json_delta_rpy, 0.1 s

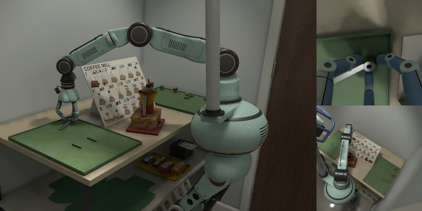R 538 373 31, 0 -4 -100, -58 -81 4, 32, tips 0 -24 146, 20 12 147, -21 12 147. Base. Camera -533 1267 563, 52 -79 -32, -82 -56 6

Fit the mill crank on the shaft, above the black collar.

{}
